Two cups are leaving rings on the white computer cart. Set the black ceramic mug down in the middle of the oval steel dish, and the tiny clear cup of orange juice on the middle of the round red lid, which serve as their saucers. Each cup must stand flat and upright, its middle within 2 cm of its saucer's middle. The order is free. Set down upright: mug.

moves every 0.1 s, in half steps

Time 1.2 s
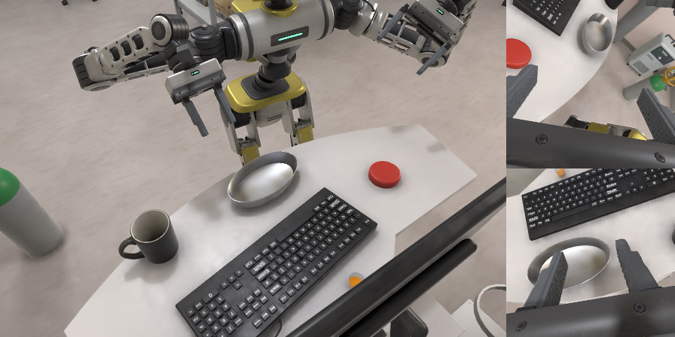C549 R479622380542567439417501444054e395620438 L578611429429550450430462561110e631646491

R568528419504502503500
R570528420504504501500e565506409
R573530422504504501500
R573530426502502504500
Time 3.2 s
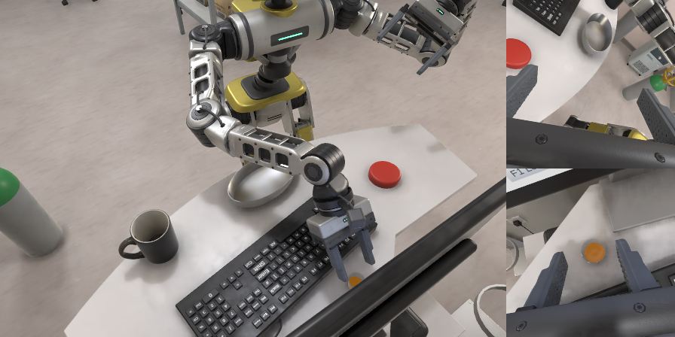C549 R542657321531578447414500450054e470628395 L578611429429550450430462561110e631646491

R498500500
R500500500500500500497
R500506498
R500516498500500500497
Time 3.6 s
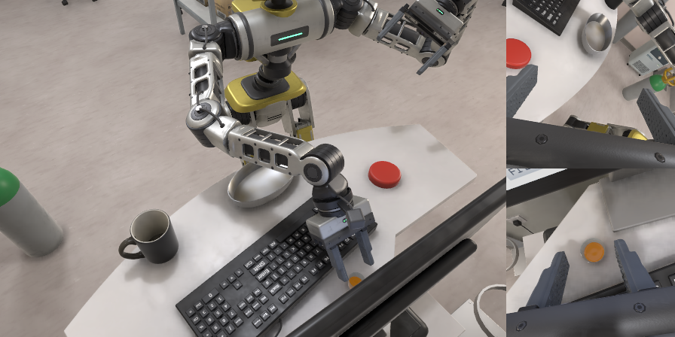C549 R542658321531579447414500449048e470628395 L578611430429550451430462561110e631646491

R503526494
R507532489500500500497
R509532489
R507528489500500500497
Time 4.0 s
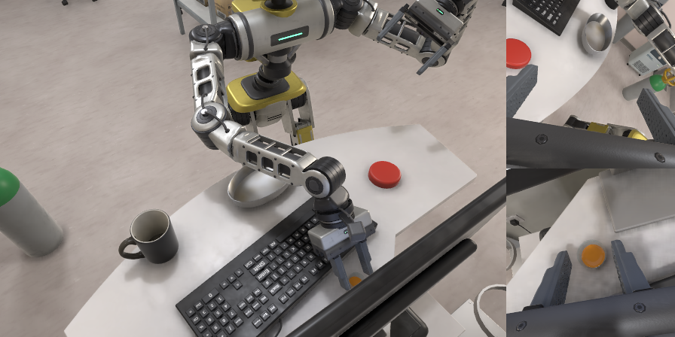C549 R543664319531579447414500449042e472631396 L578611429429550451430462561110e631646491

R503520492
R503512494500500500497
R504506498
hold
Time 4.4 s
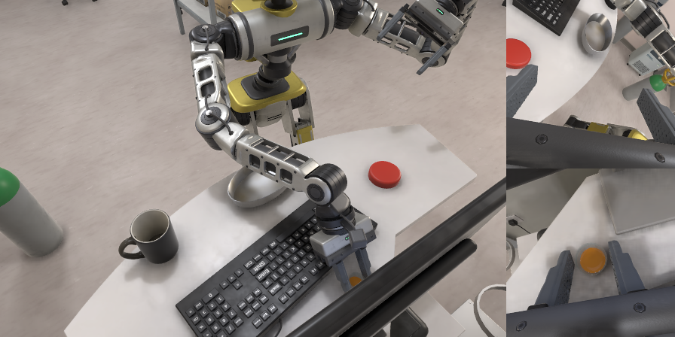C549 R544667318531579447414500449039e474632396 L578611429429550451430462561110e631646491

hold
R500500498500500500497
R500500498500500500496
R500500500
